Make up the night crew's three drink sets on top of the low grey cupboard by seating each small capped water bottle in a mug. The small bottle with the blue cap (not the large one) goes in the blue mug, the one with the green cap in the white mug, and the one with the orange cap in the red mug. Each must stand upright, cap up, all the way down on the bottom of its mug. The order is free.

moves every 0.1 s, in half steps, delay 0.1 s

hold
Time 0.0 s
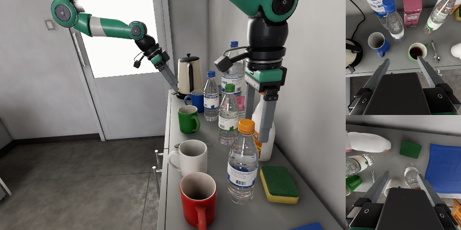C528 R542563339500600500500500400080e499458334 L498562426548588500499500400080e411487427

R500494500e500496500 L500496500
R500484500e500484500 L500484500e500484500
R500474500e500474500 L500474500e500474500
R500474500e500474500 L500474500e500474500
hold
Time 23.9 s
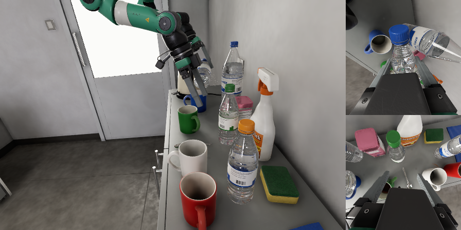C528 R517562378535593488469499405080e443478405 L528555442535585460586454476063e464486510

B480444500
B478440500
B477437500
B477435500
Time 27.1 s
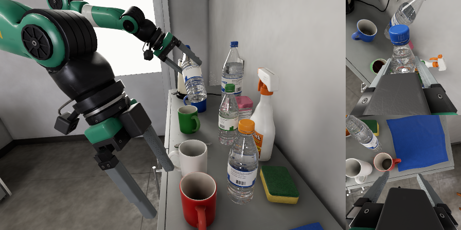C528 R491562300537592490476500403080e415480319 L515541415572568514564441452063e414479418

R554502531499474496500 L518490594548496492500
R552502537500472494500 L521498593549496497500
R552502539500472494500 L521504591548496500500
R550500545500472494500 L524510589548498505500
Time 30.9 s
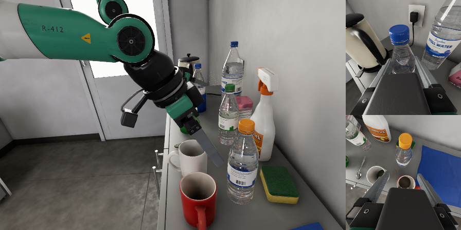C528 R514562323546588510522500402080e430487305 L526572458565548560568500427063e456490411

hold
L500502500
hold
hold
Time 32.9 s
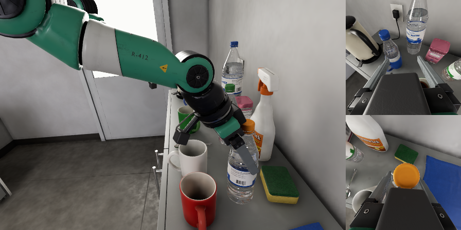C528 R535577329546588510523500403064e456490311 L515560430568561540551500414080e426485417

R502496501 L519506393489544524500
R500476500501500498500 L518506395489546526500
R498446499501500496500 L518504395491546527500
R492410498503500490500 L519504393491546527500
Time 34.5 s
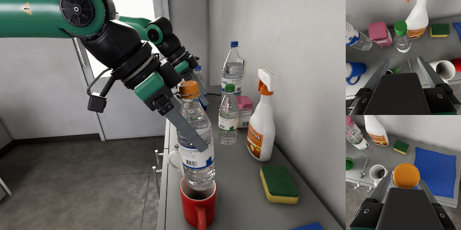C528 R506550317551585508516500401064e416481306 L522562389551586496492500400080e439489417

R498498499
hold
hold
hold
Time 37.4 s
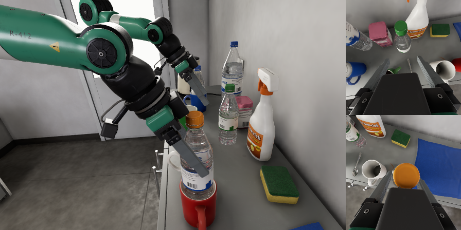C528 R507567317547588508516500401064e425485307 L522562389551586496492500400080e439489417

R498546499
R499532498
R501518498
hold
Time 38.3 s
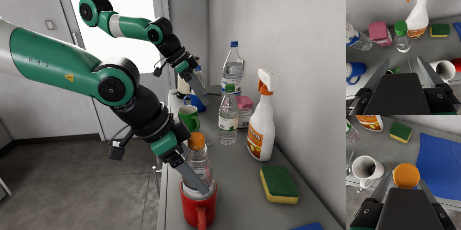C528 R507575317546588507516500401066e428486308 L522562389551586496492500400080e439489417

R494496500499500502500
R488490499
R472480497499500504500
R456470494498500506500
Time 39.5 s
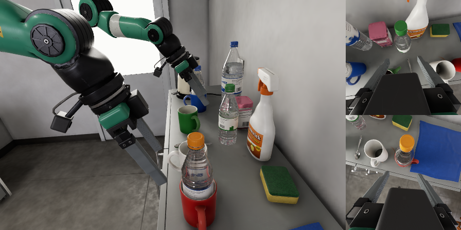C528 R488561314537593506516500401080e410478308 L522562389551586496492500400080e439489417

hold
hold
L508506500
L521516499499500502500
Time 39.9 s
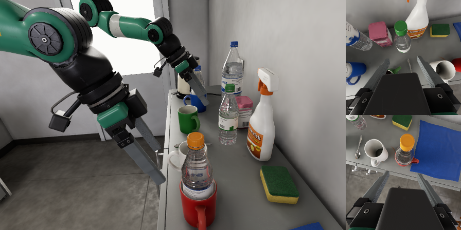C528 R488561314537593506516500401080e410477308 L522562389551586496492500400080e439489417

L540532496499500504500
L557544495500500506500
L566552493500500506500
L570552494
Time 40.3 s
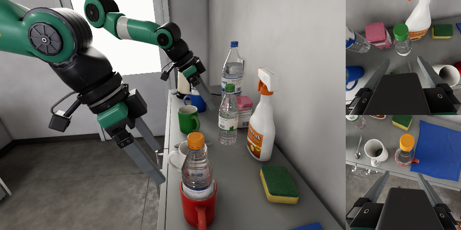C528 R488561314537593506516500401080e410477308 L530568388548587496492500400080e448490412

L566546495
L559540495
L549530497
L538522498
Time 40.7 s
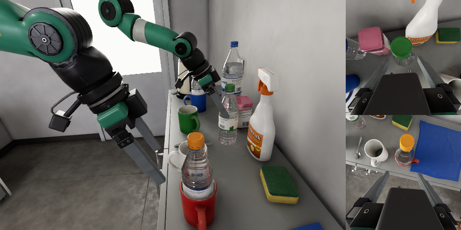C528 R488561314537593506516500401080e410477308 L540575387548588496492500400080e460490407

L523512498
hold
L504502499
L502502501500498500470
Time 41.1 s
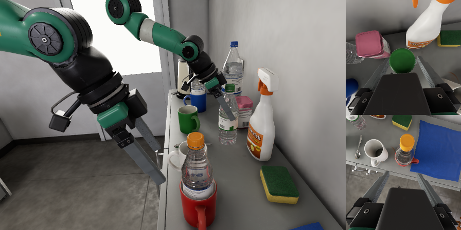C528 R488561314537593506516500401080e410477308 L542576387548588496492500400080e464489406

hold
L500500500
L500498500500500500500
hold
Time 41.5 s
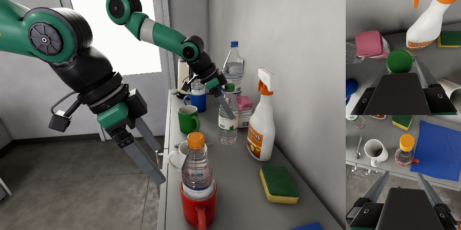C528 R488561314537593506516500401080e410477308 L542577387548588496492500400062e464489406

hold
L500496500
L500476500
L498450499501502498500
L492418498499506489500
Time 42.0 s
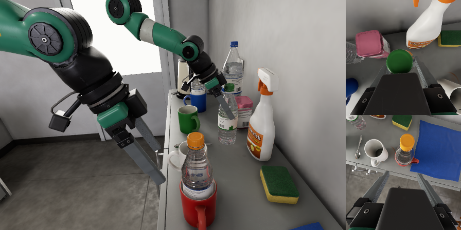C528 R488561314537593506516500401080e410477308 L542575387547588496492500400062e462490406

L482396499498510483500
L467382491496516476500
L456384480496522476500
L442406462495528480500
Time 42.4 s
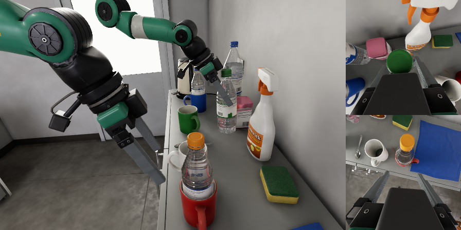C528 R488561314537593506516500401080e410477308 L539559387554584493487500401062e448490411

L431434442497534487500
L421462425498540493500
L414482412499544498500
L410492405498546499500
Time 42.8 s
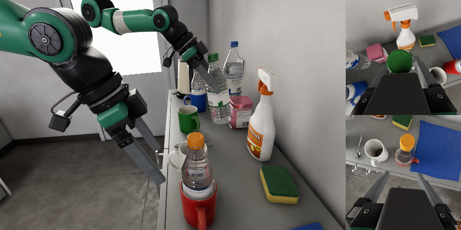C528 R488561314537593506516500401080e410477308 L528549378557580481469500405062e439489417

L408498403498548499500
L409498401500548500500
L412498406500546500500
L424498419500538500500
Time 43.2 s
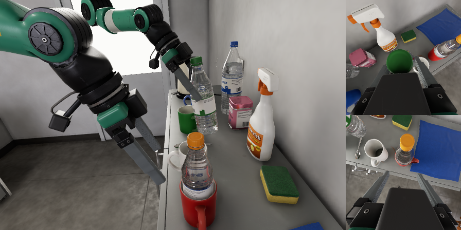C528 R488561314537593506516500401080e410477308 L514549362551580468446500416062e439488423

L439500436499530502500
L461500459498520501500
hold
L492498490
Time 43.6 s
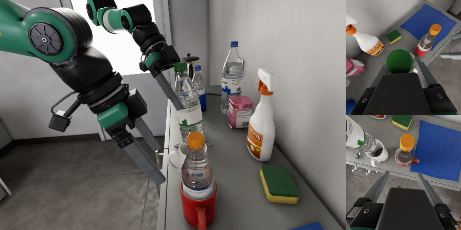C528 R488561314537593506516500401080e410477308 L505549353545580460434500425062e441488425

hold
hold
hold
hold
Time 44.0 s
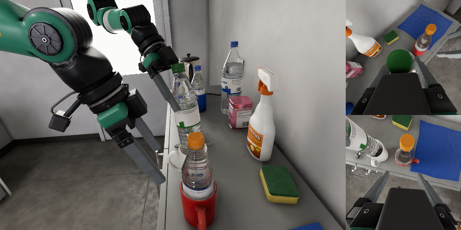C528 R488561314537593506516500401080e410477308 L504549352544580459433499426062e441488425

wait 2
L503508497502500501500
L505516495503500503500
L508526492505500505500
L508530494507500506500
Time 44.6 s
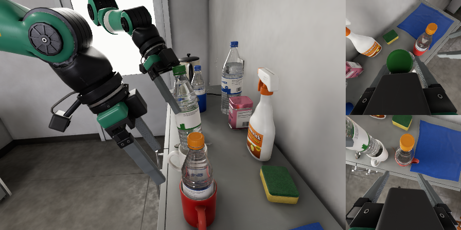C528 R488561314537593506516500401080e410477308 L505552351543581460433500426062e443489423

L508536492508500508500
L508542492510500509500
L509552490509500511500
L508562492509500511500
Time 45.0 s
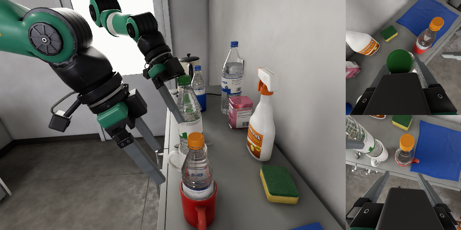C528 R488561314537593506516500401080e410477308 L507559350539585464433500426062e446490418

L508568494
L505568495505500505500
L502558499503500503500
L500548500
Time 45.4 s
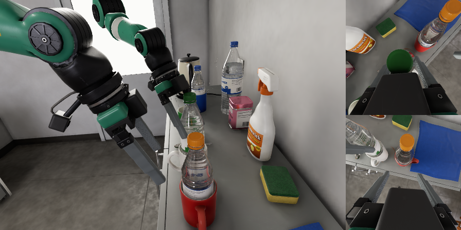C528 R488561314537593506516500401080e410477308 L508570349536587467433500426062e451490412

L500536500
L500526500
hold
hold
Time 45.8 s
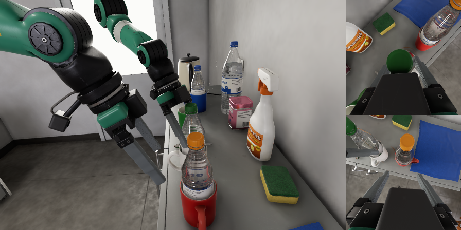C528 R488561314537593506516500401080e410477308 L508575349536588467433500426062e453490410

hold
hold
L500502500500500500518
L500500500
L497496503
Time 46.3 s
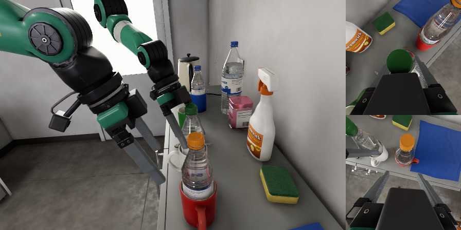C528 R488561314537593506516500401080e410477308 L508575349536588468433500426072e453490410

L492492508
L483482518
L472472526
L456456540
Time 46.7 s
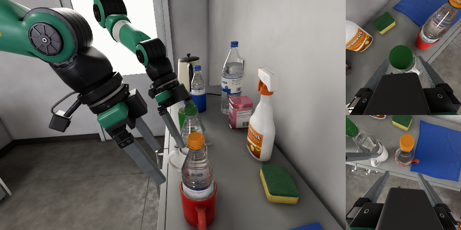C528 R488561314537593506516500401080e410477308 L506573351535588468433500426080e450490413

L442442553
L433430563499500498500
L430426566497500497500
L438432560495500495500
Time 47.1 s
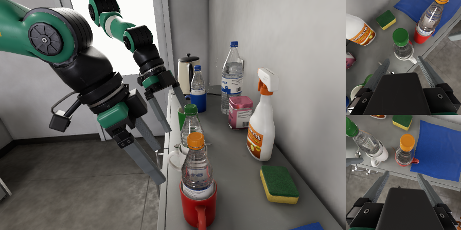C528 R488561314537593506516500401080e410477308 L496563359536587467433500426080e441488427

L450442549
L469462531497500497500
hold
hold
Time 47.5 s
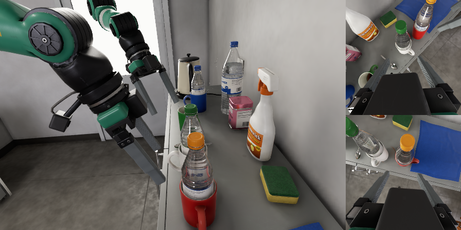C528 R488561314537593506516500401080e410477308 L489555366538586466433500426080e437484437

hold
hold
hold
hold
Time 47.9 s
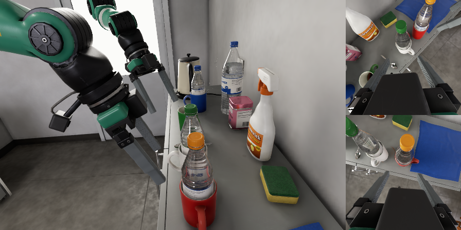C528 R488561314537593506516500401080e410477308 L489555366538586465433500426080e437483437

L498500499
hold
hold
hold
B499500500
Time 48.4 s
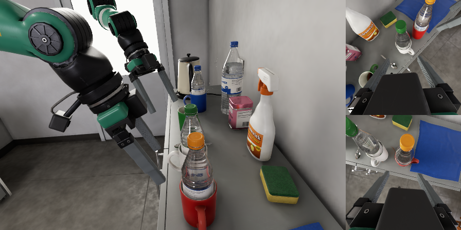C528 R488561314537593506516500401080e410477308 L489555366538586465433500426080e437483438

B490500500
B476500500
B463500500
B459500500
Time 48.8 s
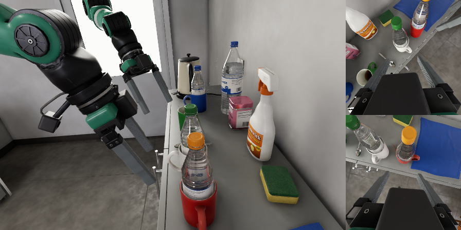C528 R479561314537593506516500401080e401477308 L480555366538586465433500426080e428483438

B467500500
B483500500
L504500499
hold
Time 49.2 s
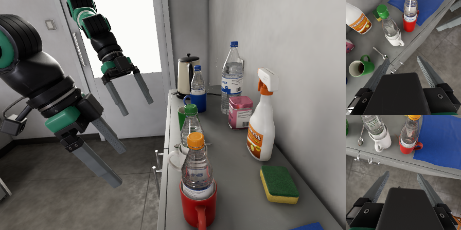C528 R470561314537593506516500401080e392477308 L471555366538586465433500426080e419483438

hold
hold
hold
hold
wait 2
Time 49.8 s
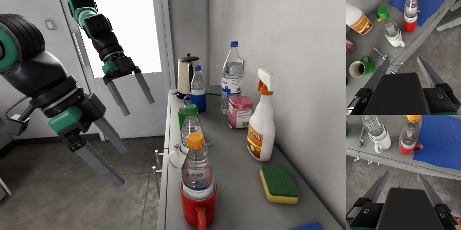C528 R470561314537593506516500401080e392477308 L471555366538586465433500426080e420483438

hold
hold
hold
hold
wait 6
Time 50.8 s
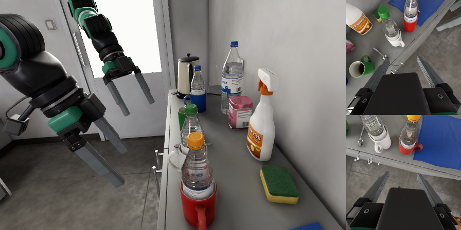C528 R470561314537593506516500401080e392477308 L471555366538586465433500426080e420483438

done
